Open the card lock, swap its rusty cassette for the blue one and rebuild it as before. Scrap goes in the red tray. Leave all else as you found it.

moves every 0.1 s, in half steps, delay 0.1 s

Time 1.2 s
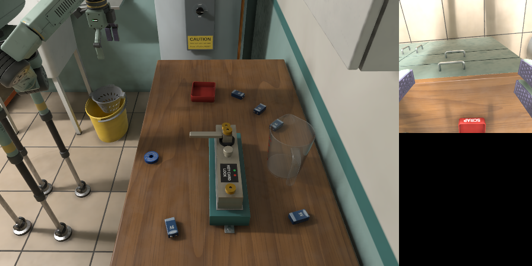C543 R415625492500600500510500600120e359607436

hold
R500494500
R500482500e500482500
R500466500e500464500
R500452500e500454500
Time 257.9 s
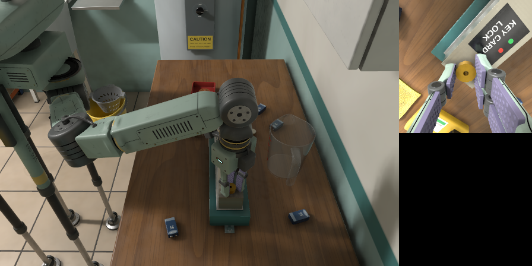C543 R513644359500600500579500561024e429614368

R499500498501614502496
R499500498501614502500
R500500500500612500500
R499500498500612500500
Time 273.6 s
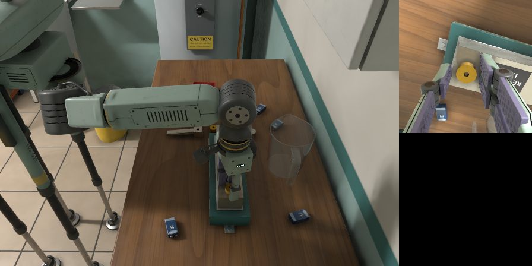C543 R513645359500600500474500597036e425598374

R503458510500484500504
R507462523500456500500
R512474540500428500500
R518488553500410500500
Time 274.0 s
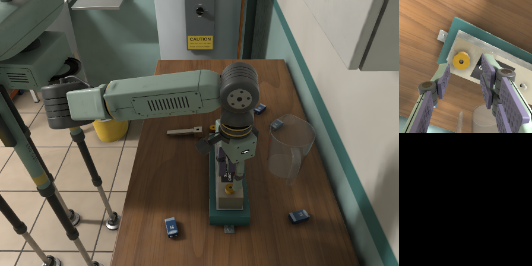C543 R514637362500600500454500589040e427596376

R521500562500396500500
R521506562500396500500
R522504564500394500500
R520504565500394500500
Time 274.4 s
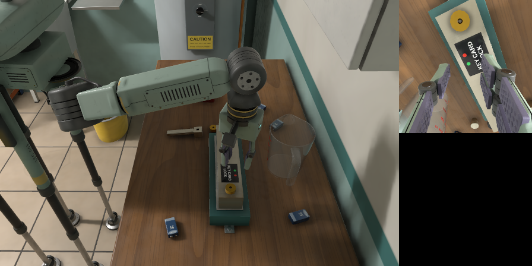C543 R519637375500600500406500534040e430597377

R521506567500392500500
R522506564500392500500
R522508564500392500500
R521510562500396500500
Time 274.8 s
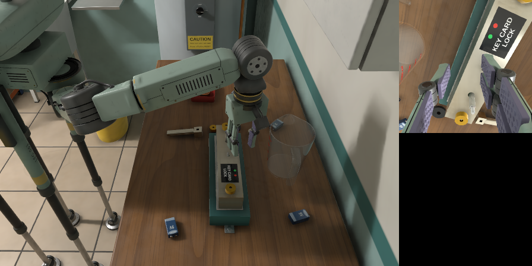C543 R523638389500600500410500457040e436600378

R522510564500392500500
R519512563500392500500
R519516561500394500500
R520522559500396500500
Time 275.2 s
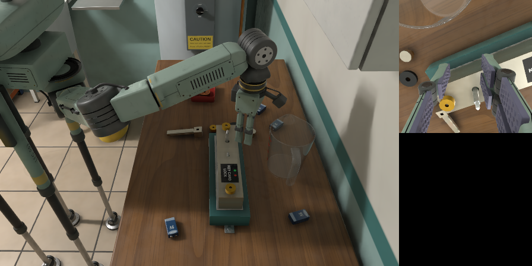C543 R527640403500600500468500405040e443604381

R520528559502396499500
R520530559502394499500
R517530555500394500500
R517532555500394500500
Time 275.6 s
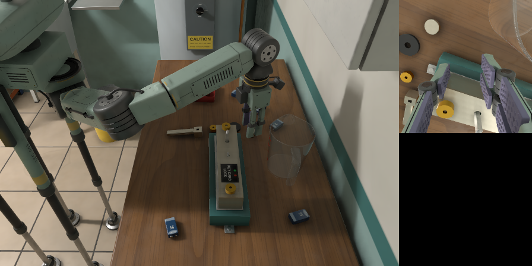C543 R532646415500600500544500410040e450610384

R520532557500394500500
R519532555500396500500
R517530549500404500500e521510521
R514526544502418499500e516504518
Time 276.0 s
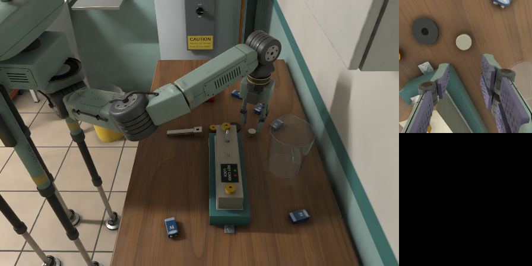C543 R536653427499600500594501467040e456615389

R509516529500448500500
R504508511500476500500
hold
hold
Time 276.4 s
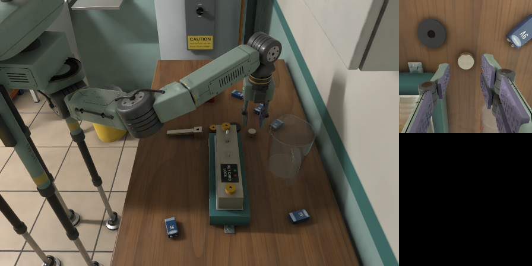C543 R537656432499600500600501499040e459616392

hold
R502516499
R502532499501500497500
R502542499
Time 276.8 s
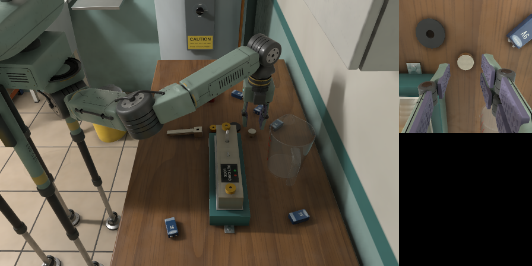C543 R537658432500600500600500499040e459617392

R500544500
R500538500
R500524500500500500472
R500512500
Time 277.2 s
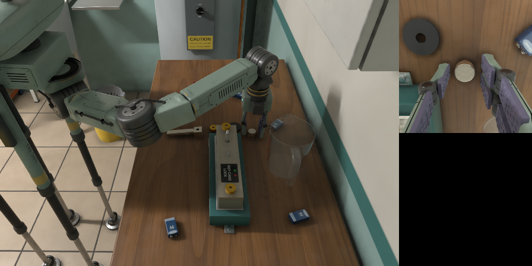C543 R538666432500600501600500499040e459621390

hold
hold
hold
hold
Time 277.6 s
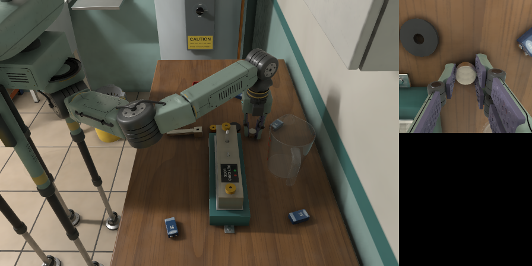C543 R537667432500600501600500499024e459622389

hold
hold
R500480500
R499460498
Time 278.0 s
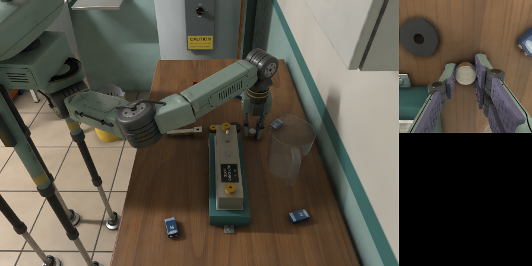C543 R537667432500600501600500499023e459622389

R497442497
R495434491498502501500
R484428469
R471424446
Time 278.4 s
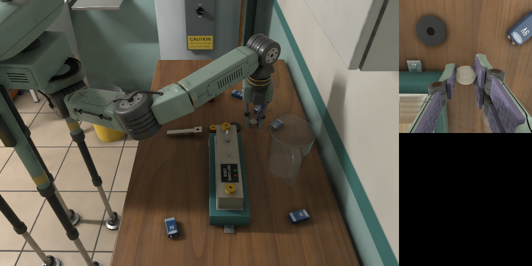C543 R537654431500600500600500498023e458616391

R461426428
R458430425
R457434421
R456440419
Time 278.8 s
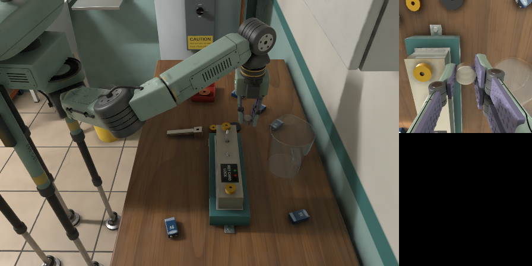C543 R528639415501600500600499498023e450609385

R455454414
R453474410
R455508415
R461536426
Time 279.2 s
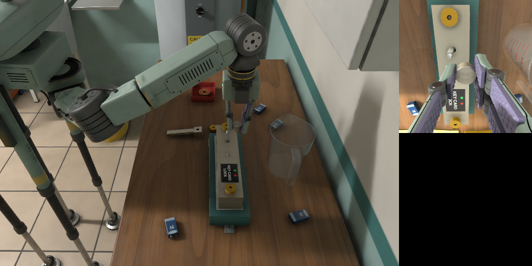C543 R519631397501600500600499498023e439605378

R475546453
R490540480
R499524496
R500508500
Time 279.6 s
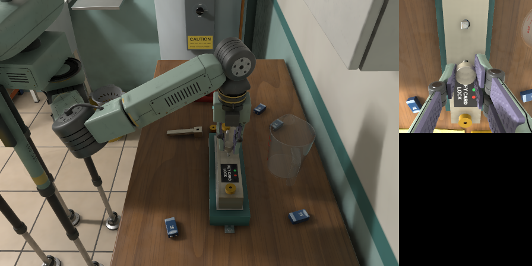C543 R514639388500600500600500498023e431610371

hold
hold
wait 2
R501504502
R501508502
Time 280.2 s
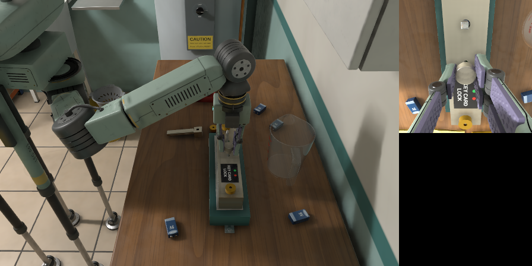C543 R514640388500600500600500498023e431610371

R500510500
R500508500
R500508500
R500510500e491494499
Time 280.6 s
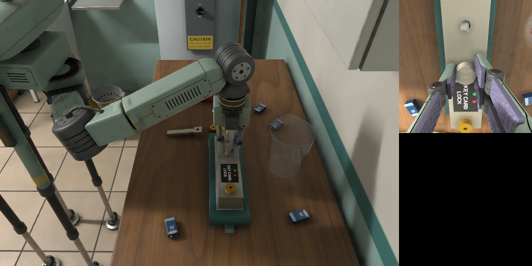C543 R514641389500600500600500498023e431611370

hold
hold
hold
R502504499500498500500
R502510499
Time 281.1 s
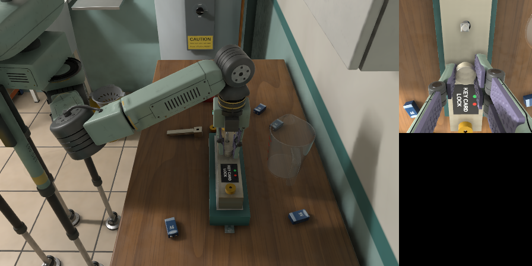C543 R514643389500600500600500498023e430610370

R502514499
R502520499
R502526499
R502530499
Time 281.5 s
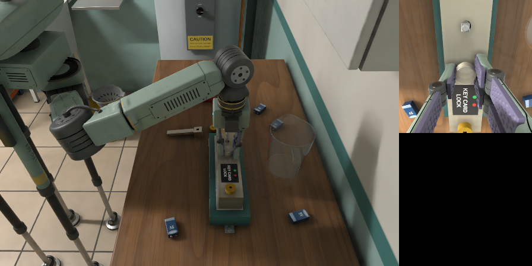C543 R514643389501600500600499499023e430611370

hold
hold
R502520499
R502510499
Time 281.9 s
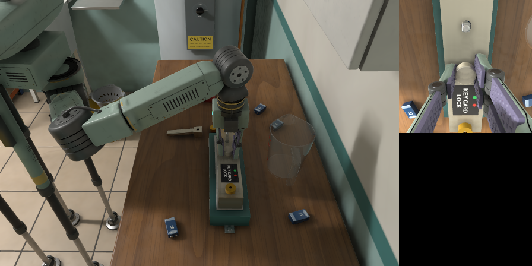C543 R514643389501600499600499499023e430611370

R502502499
R502496499
R502494499
hold
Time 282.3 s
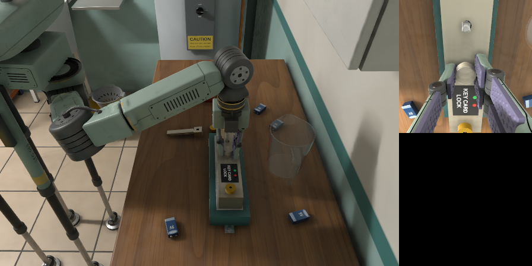C543 R514643389501600500600499499023e430611370

R502492499
hold
hold
R500500500
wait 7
R500500500500500500517
hold
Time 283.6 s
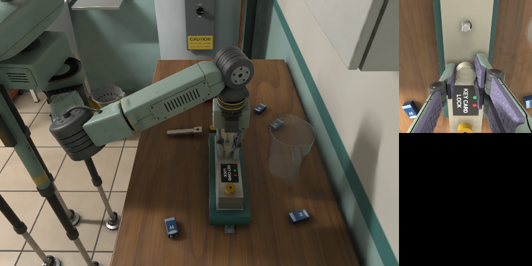C543 R514643389500600500600500499023e430611370

hold
hold
hold
hold
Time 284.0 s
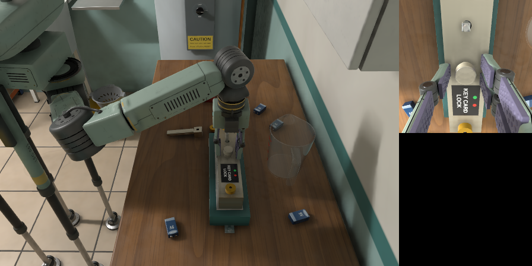C543 R514643389500600500600500499040e430611370

R500496500
R502476499
R503454503500500500516
R503448516
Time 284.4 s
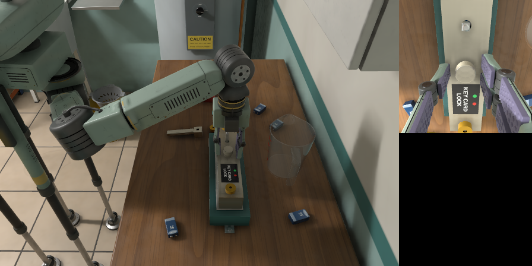C543 R514641389500600500600500499040e430610370

R506454534
R512468565
R518484593
R520504607
